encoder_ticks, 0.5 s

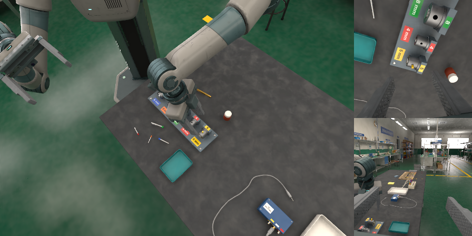R joints 40 20 -13 140 -129 75 21, 573 -49 364, 65 76 -7, 75 -65 -14, 128. L joints 105 47 -110 106 -99 91 -52, 621 359 137, 12 32 -94, -94 35 0, 70. Torso joints 653. Camera 891 339 793, -40 -7 -91, 1 100 -8
2500,2271,1901,3645,579,2898,2286,128,3245,2586,801,3257,923,3086,1451,70,653

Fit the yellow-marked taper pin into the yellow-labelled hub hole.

2500,2271,1900,3644,579,2898,2286,128,3271,2580,818,3258,952,3117,1448,70,653
